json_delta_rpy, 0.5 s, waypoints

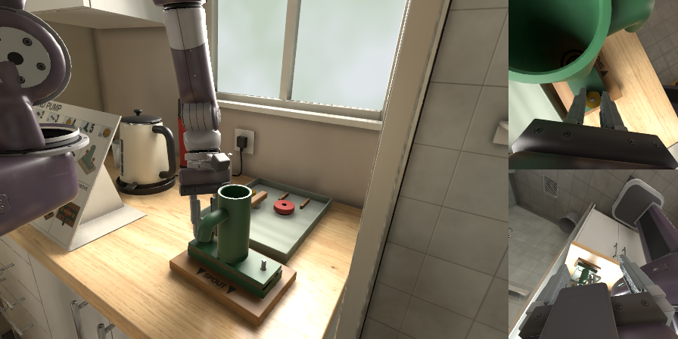R 342 -112 324, 3 43 -90, -80 -53 -28, 94. L 190 390 74, 25 -23 -94, -64 -77 1, 27. Base. Camera 493 44 375, -47 81 -35, 85 52 6

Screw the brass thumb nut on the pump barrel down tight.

{"right": {"position": {"x": -0.5, "y": -0.7, "z": 0.0}}, "left": {"position": {"x": 2.2, "y": 5.0, "z": 0.6}, "rotation": {"roll": 0.8, "pitch": -0.6, "yaw": -18.9}, "grip": 0.21}, "base": {"forward": 0.1, "left": 0.2, "turn_left": 0.0}}
